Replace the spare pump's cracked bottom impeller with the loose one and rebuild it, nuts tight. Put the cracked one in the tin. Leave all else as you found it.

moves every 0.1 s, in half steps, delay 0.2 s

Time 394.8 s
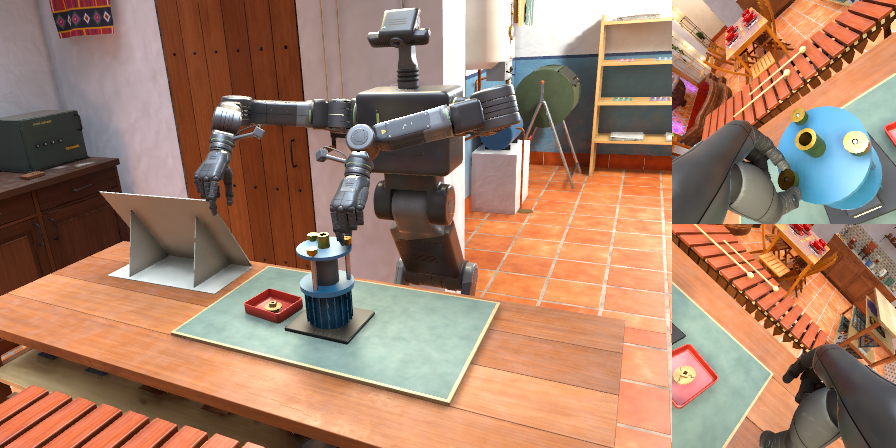C520 R418602588500600500467500406040t515509625i515584626m506543574r490540566l478539559e417555690 L496613546501600500550500587009t516470624i515436625m507456566r491459558l479460553e587549561

L502496499499524503500t500501500i500501500m500500502r500500501l500501501
L502498499501468502500t500501500i500499500
L502498499503424501500t500502500i500498500l500500501
L502498499500398500500i500498500
L502498499500388500500
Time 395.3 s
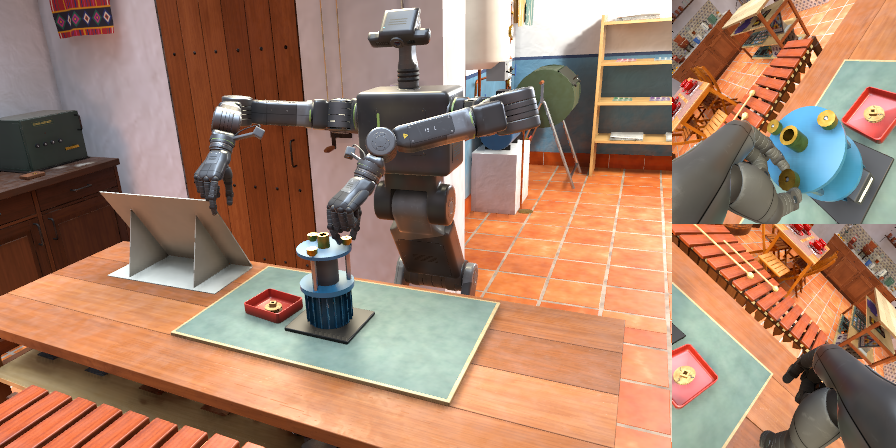C520 R418601588500600500467500406040t515509625i515584626m506543574r490540566l478539559e417555690 L497612545500600500578500562011t516472624i515435625m507456566r491459558l479461553e594550561

L502498499500382500500t500501500m500500501e400492518
L503498501500382500500t500502500i500499500m500501503r500501503l500501502
L503496501499380498500t499502500m500502504r500502503l501502503
L504498503499380498500t499501500m500500506r499500506l500501505e392520535
L504498503501382497500t499496500i500504500m500499506r499500505l500500505
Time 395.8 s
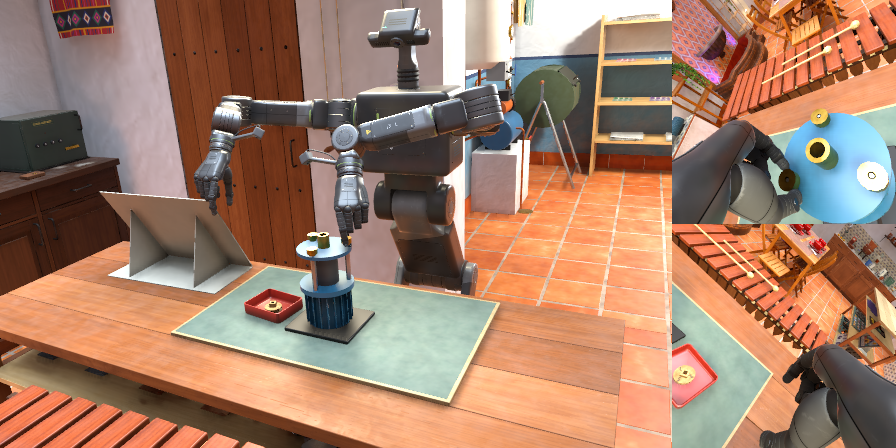C520 R418602588500600500467500406040t515509625i515584626m506543574r490540566l478539559e417555690 L496613545499600500505500600014t516473624i515433625m507456566r491459559l479460553e574548564

L501496502500384500500
L502500504500412500500i500504500r500500502e429548533
L504500504500454500500t500497500i500499500
Lt500497501
L505496502500500500500
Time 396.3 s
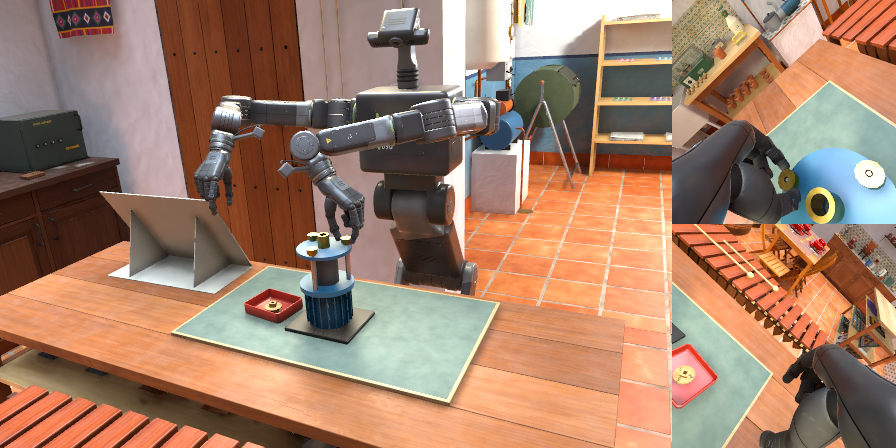C520 R418602588500600500467500406040t515509625i515584626m506543574r490540566l478539559e417555690 L496612545499600499414500551011t515471624i515434626m507457574r490460566l479461560e551556574

Lt500498499i500505499m500500499
L503498501500512500500t500494497i501509498m500500497r500500498l500499498
L502498499500552500500t500491496i501512497r500500497l501500497e530470485
L504498498500592500500m500500497l501499497
L504498500500612500500t501492498m500500497r500500497l501499497e582454466
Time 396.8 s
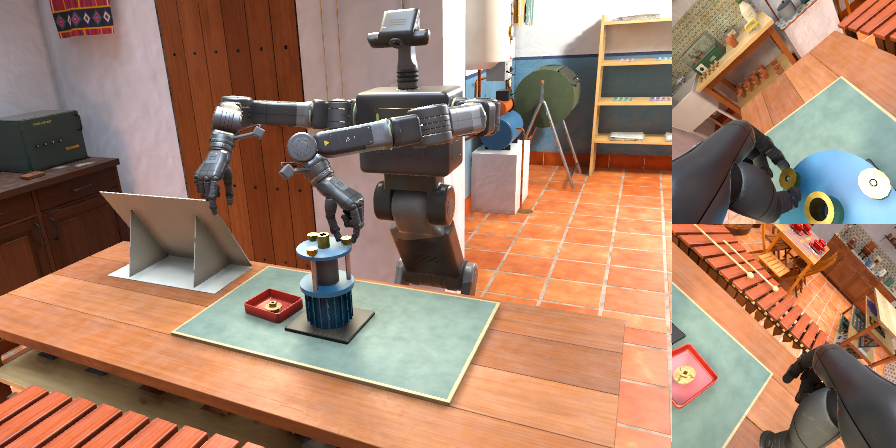C520 R418601588500600500467500406040t515509625i515584626m506543574r490540566l478539559e417555690 L496612546500600500412500547010t515470625i515434625m507456574r490460566l479461560e551558574

L503498501500618500500t502490498m500500497r500500497
L503496501500616500500m500500497l500500498
L503498501500616500500m500500497r500500497l500500498
L503498501501616502500
L503498501501616502500t500490497m500500497r500499497l500499498
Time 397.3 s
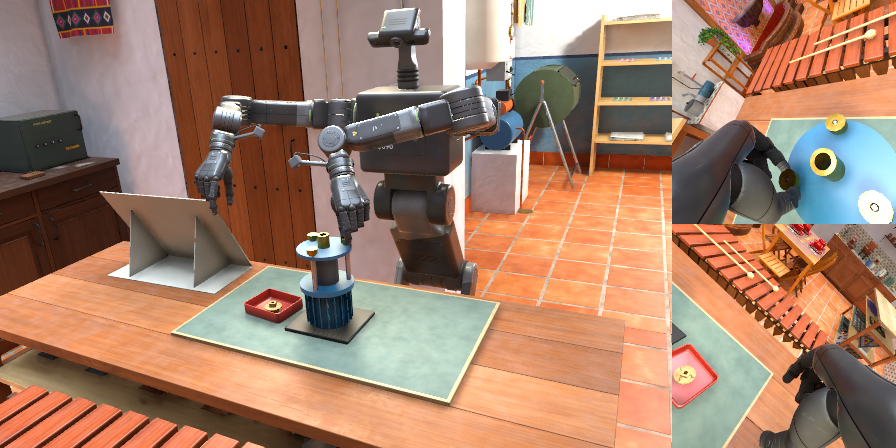C520 R418601588500600500467500406040t515509625i515584626m506543574r490540566l478539559e417555690 L496613545500600500487500599009t516470624i515437625m507456569r490460561l479460555e571549565

L503498501501610502500e586514489
L501498502500600500500i501508498l500500498
L501496502501570502500t500496499i501504499l500501500
Lt500501500i500501500m500500501r500501501l500501501
L503498501501478502500t500501500i500499500e492518497
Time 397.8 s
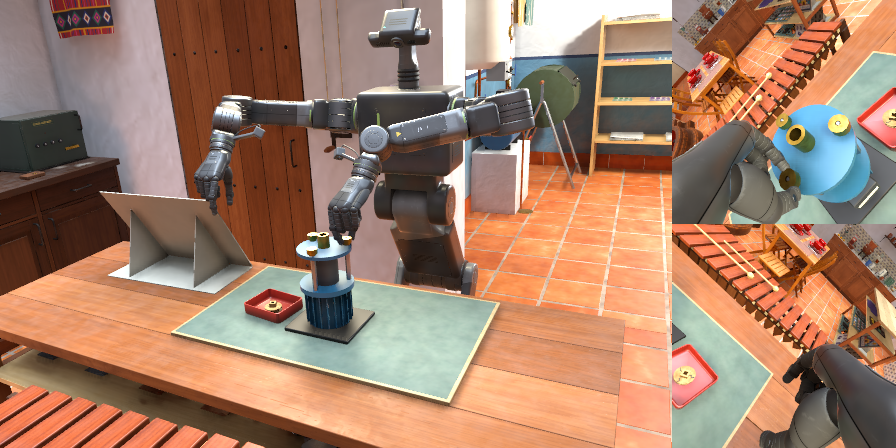C520 R418601588500600500467500406040t515509625i515584626m506543574r490540566l478539559e417555690 L497613545501600499575500566009t516470624i515436625m507456565r490459558l478459552e593551560

L503498501500430500500t500502500i500498500
L501498502500398500500t500502500i500498500m500500501
L501496502500386500500t500503500i500498500
L503498501500382500500
L503500501499380498500e390488525
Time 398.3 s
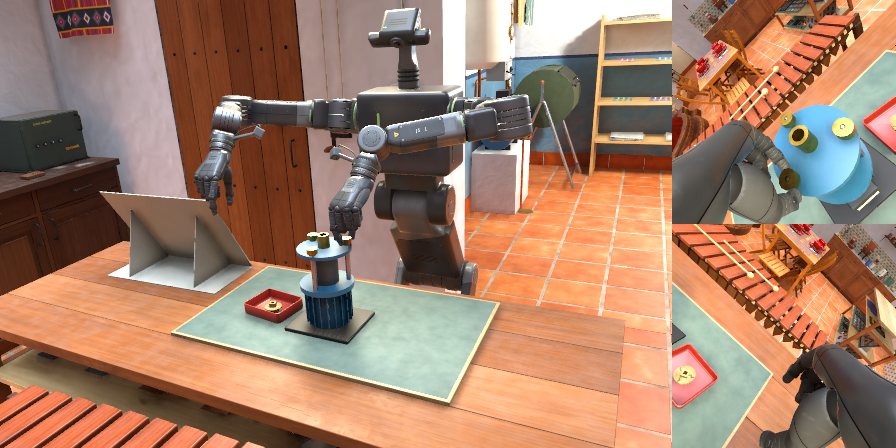C520 R418601588500600500467500406040t515509625i515584626m506543574r490540566l478539559e417555690 L497613545500600500563500578012t516472624i515434625m507456566r490460559l478460553e589554560

L503500501499382498500t500501500m500500503r500500503l501500502
L504496500499382498500i500499500m499500505r500500504e391506536
L505498502499380498500t499496500i500504500m499500507r500500507l501501506e394508543
L503496501499380498500
L504496503499406498500
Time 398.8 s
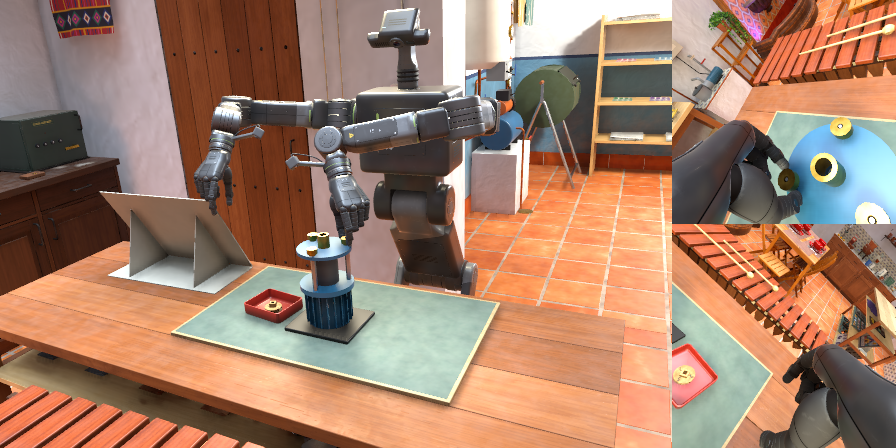C520 R418602588500600500467500406040t515509625i515584626m506543574r490540566l478539559e417555690 L496613545499600500457499590015t516475624i515432625m507456569r490460561l479460555e565553567

L504498503500452500500t500496500
L505498502t501501500i500501500
Lt501497499i501506499r500499499
L504498503500526500500t501492498i501510497m500500497r500500497l500499498
L503498501500570500500t501488497i501512497l500500497e540470478
